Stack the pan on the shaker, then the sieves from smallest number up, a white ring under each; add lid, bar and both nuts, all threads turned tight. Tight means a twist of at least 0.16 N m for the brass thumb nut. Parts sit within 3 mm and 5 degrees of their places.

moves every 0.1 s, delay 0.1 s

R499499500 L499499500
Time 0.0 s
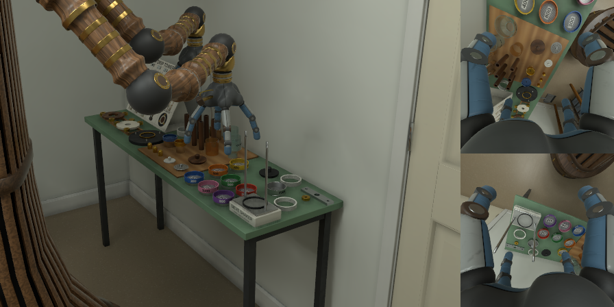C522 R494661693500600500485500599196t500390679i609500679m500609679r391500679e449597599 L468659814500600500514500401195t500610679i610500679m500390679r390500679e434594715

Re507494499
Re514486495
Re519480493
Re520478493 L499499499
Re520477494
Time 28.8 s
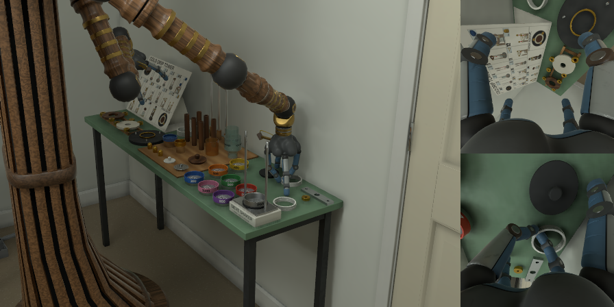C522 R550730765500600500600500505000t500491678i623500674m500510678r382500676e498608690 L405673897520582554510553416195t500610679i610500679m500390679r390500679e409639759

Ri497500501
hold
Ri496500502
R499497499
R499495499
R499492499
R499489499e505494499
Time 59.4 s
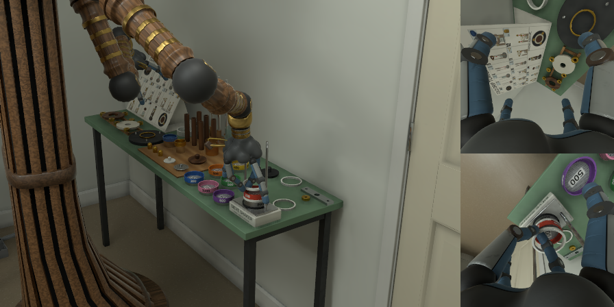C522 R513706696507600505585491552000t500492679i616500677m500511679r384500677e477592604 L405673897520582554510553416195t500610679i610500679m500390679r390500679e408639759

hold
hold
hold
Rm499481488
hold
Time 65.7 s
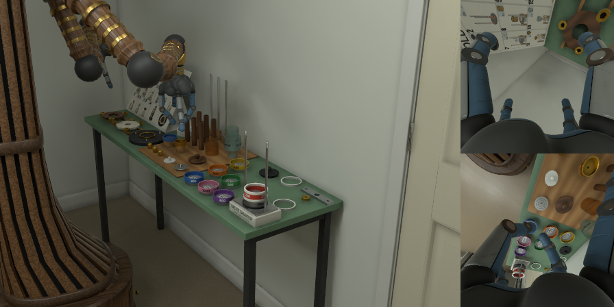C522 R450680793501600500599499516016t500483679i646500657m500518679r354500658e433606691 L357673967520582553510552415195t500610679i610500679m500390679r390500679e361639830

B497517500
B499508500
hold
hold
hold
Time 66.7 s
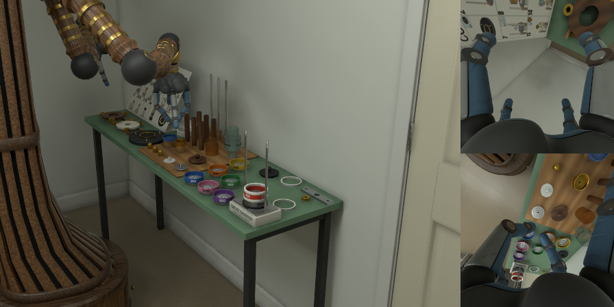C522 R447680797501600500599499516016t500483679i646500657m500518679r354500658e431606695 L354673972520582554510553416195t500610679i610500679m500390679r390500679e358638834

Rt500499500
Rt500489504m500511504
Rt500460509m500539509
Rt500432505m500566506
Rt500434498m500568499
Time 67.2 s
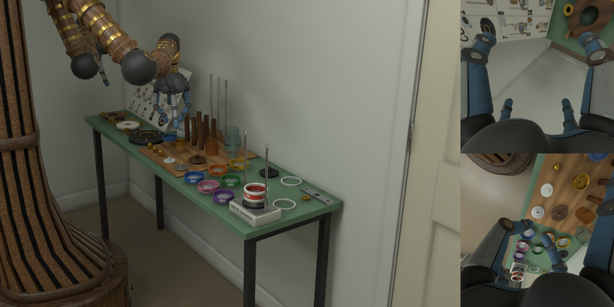C522 R447680797501600500599499516068t500454687i646500657m500542686r354500657e431606695 L354673971520582554510553416195t500610679i610500679m500390679r390500679e358638834

Rt500452492m500555491
Rt500474493
hold
Rt500495498
hold
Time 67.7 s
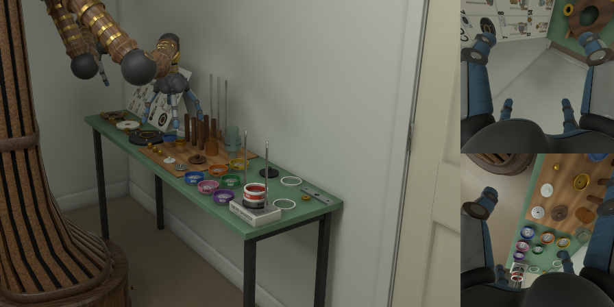C522 R447680797501600500599499516196t500391680i646500657m500608679r354500657e431606695 L354673971520582554510553416195t500610679i610500679m500390679r390500679e358638834

hold
R500502497500503500500t500506500m500498500
R502506494500505500500t500513500m500492500
R503508493500507500500t500512500m500488500
R503509492500508500500t500509500m500489500
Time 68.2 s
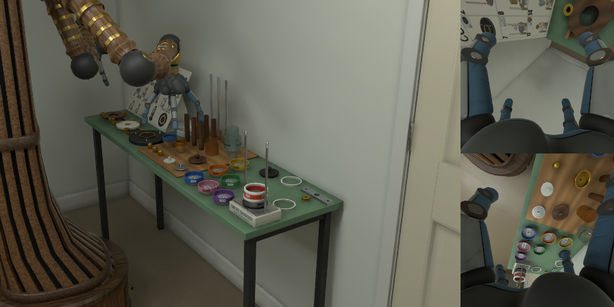C522 R448682796501600500599499511184t500400679i646500657m500603679r354500657e428607693 L354673971520582554510553416195t500610679i610500679m500390679r390500679e358638834

R504509491500508500500t500506500m500489500
R504509491500508500500t500504500m500489500
R503509492500508500500t500505500m500489500
R503509492500508499500t500506500m500489500
R504509492500508499500t500508500m500489500
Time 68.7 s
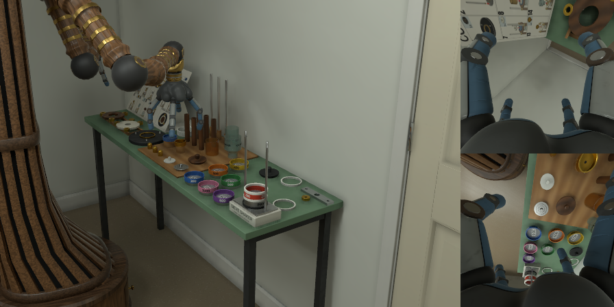C522 R450687791500600500600500495156t500410679i646500657m500585679r354500658e422610690 L354673971520582554510553416195t500610679i610500679m500390679r390500679e358638834

R504509491500508500500t500508500m500489500
R504510491500508500500t500508500m500489500
R504510491500508500500t500507500m500489500
R503509492500508500500t500508500m500488500
R503509492499508500500t500508500m500488500
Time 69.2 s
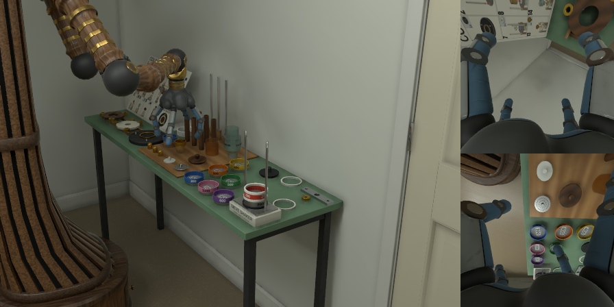C522 R453693786500600500598500480126t500422679i646500657m500568679r354500657e416613688 L354673971520582554510553416195t500610679i610500679m500390679r390500679e358638834

R504510491499508500500t500508500m500488500
R503510492500508500500t500510500m500487500
R503510492500508500500t500512500m500487500e493503497
R504511491500508499500t500512500m500487495
R504511491500508499500t500513500m500487489
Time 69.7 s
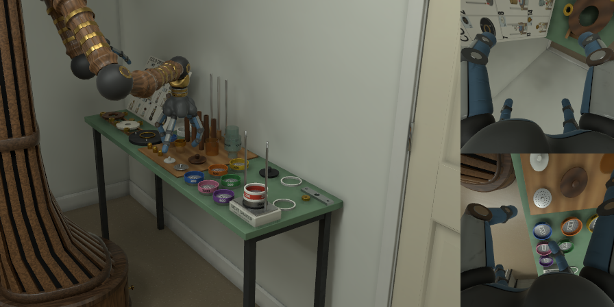C522 R455699781500600500593500464091t500439679i646500657m500549679r354500657e412615687 L354673971520582554510553416195t500610679i610500679m500390679r390500679e358638834

R504511491500508500500t500513500m500489487
R504511491500508500500t500513495m500489489
R503513492500508500500t500513490m500489494
R503515492500509500500t500511487m500489497
R504515492500508499500t500511489m500490499
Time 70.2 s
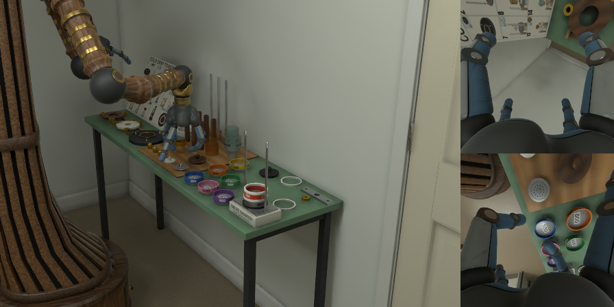C522 R458707776499600500587500450050t500460672i646500657m500529663r354500658e406619687 L354673971520582554510553416195t500610679i610500679m500390679r390500679e358638834

R503516493500507499500t500510494m500493500
R501516495500505500500t500508498m500495500
R501516497500503500500t500505499m500495500
R501514497500502499500t500504500
R500512499t500504500e500502503
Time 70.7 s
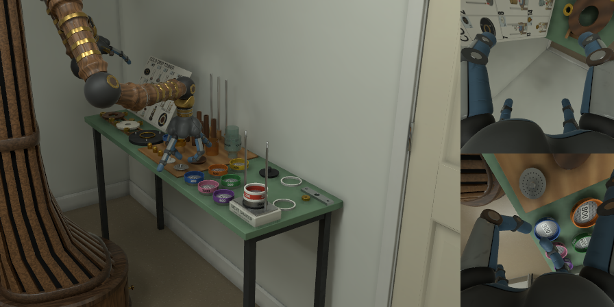C522 R460716772500600500581500441026t500473663i646500657m500519663r354500658e403622689 L354673971520582554510553416195t500610679i610500679m500390679r390500679e358638834

R499511500500501500500t500505500e502501503
R499509500t500506500
R499507500t500506500
Rt500502498m500496498r501500501
R498500500t500502500m500499500r501500500
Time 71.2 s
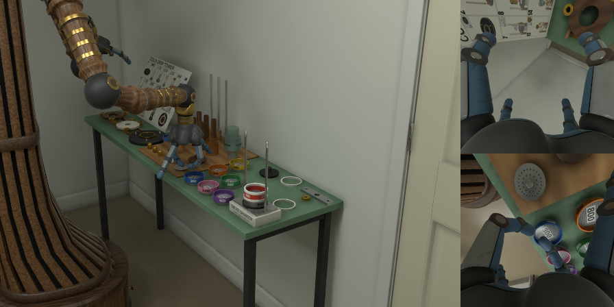C522 R460722772500600500580500440016t500482663i646500657m500518663r354500658e403623690 L354673971520582554510553416195t500610679i610500679m500390679r390500679e358638834

Rt500501500r500500499
Rr499500499
R499499501m500501500
hold
hold
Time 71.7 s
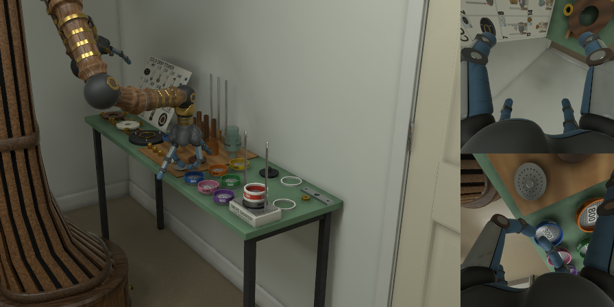C522 R460722772500600500580500440014t500483663i646500657m500517663r354500657e403623690 L354673971520582554510553416195t500610679i610500679m500390679r390500679e358638834

hold
R500506500
R501512500
R501514501
R500512501t500503500m500497500
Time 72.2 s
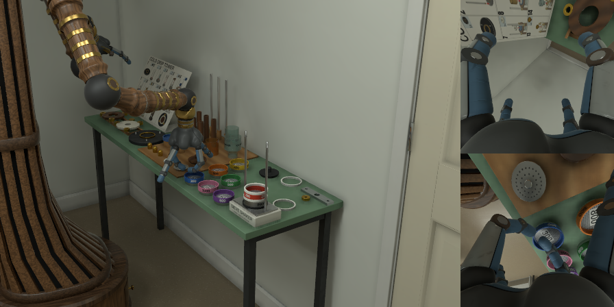C522 R461726772500600500580500440015t500483663i646500657m500517663r354500657e403624691 L354673971520582554510553416195t500610679i610500679m500390679r390500679e358638834

R499509500t500505500m500495500
R499506500t500505500m500495500
R499503500t500505500m500495500
Rt500505500m500495500
Rt500505500m500495500
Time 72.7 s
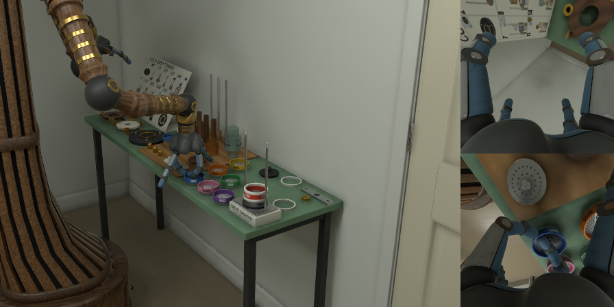C522 R461729772500600500580500440001t500490663i646500657m500511663r354500657e402625693 L354673971520582554510553416195t500610679i610500679m500390679r390500679e358638834

Rt500501499m500498498
Rt500503496i497500502m500494494r504500504
Rt500505494i493500506m500490491r507500506
Rt500506494i492500506m500489491r507500506
Ri492500506r508500506
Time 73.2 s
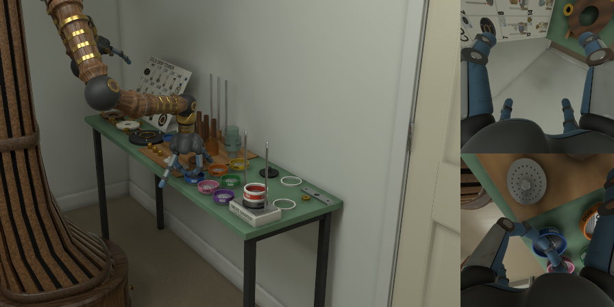C522 R461729772500600500580500440000t500492661i640500662m500509662r360500662e402625693 L354673971520582554510553416195t500610679i610500679m500390679r390500679e358638834

Rt500506496i492500506m500490493r508500506
Ri492500505r508500506
Ri492500505r508500505
Ri492500505r508500505
Ri492500505r508500504
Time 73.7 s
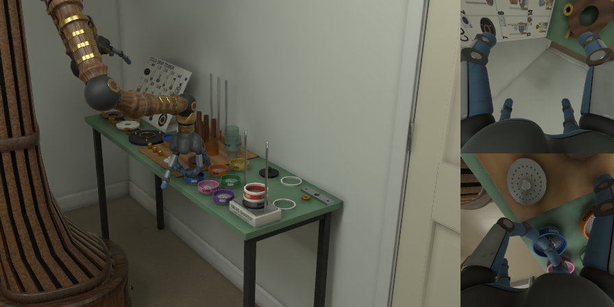C522 R461729772500600500580500440000t500492662i628500671m500509662r372500671e402625693 L354673971520582554510553416195t500610679i610500679m500390679r390500679e358638834

Ri491500505r508500504
Ri492500504r507500504
Ri494500503r507500503
hold
R499500500
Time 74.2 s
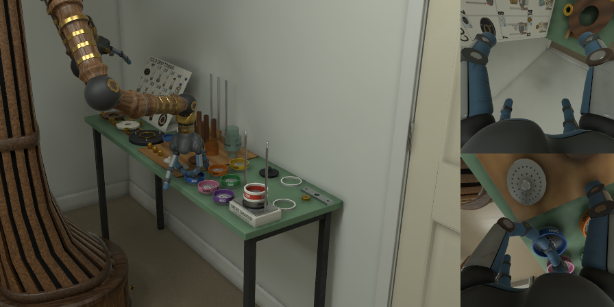C522 R461729772500600500580500440000t500492662i619500676m500509662r383500677e402625692 L354673971520582554510553416195t500610679i610500679m500390679r390500679e358638834

hold
R499499500
R499497500
R499495500
R499491501
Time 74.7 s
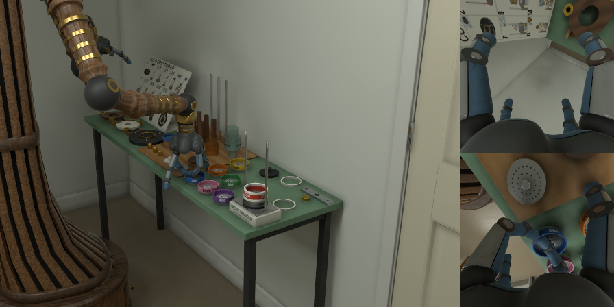C522 R461729772500600500580500440000t500492662i617500677m500509662r384500677e402625692 L354673971520582554510553416195t500610679i610500679m500390679r390500679e358638834

R499487501
R499485501
R499484500
R499485500
R499487500
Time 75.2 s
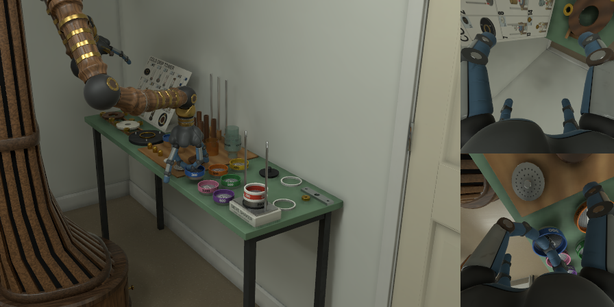C522 R461721772500600500580500440000t500492662i617500677m500509662r384500677e402623690 L354673971520582554510553416195t500610679i610500679m500390679r390500679e358638834

R499492501
R499497501
hold
hold
hold
R500487497e505494495
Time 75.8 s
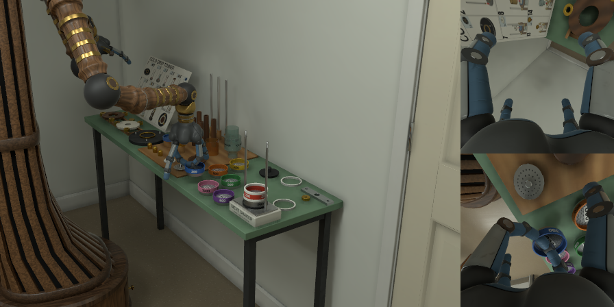C522 R461719772500600500580500440000t500492662i617500677m500509662r384500677e403623690 L354673971520582554510553416195t500610679i610500679m500390679r390500679e358638834

R501476493500498499500
R505474483499494499500
R508478473499490500500
R511482462500487500500
R514485455500484499500e503468470
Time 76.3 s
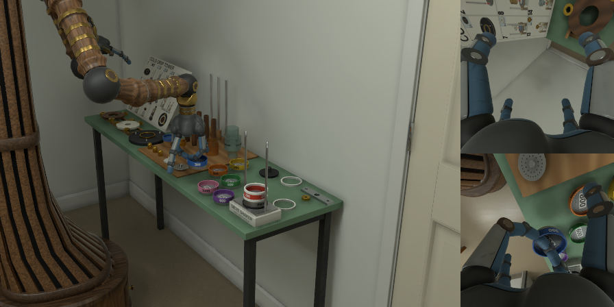C522 R464708760501600500588499452000t500492662i617500677m500509662r384500677e404613679 L354673971520582554510553416195t500610679i610500679m500390679r390500679e358639834

R516488451499483498500e503465470
R517490450499482498500
R517491450499482498500
R518492450499482498500
R518492450499482498500e498469480
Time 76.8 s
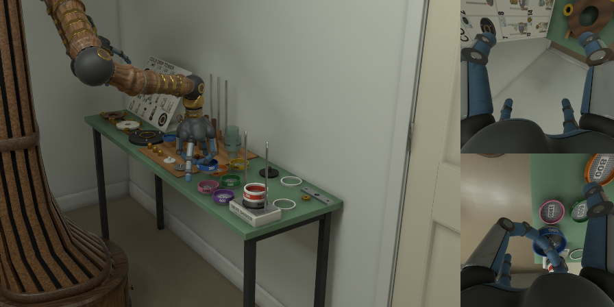C522 R474703732505600499599495485000t500492662i617500677m500509662r384500677e403595663 L354673971520582554510553416195t500610679i610500679m500390679r390500679e358639834

R519493451500482497500e499469482
R521494453500482497500
R523494455500482497500
R527494458500482498500
R530494461500482498500e510482497
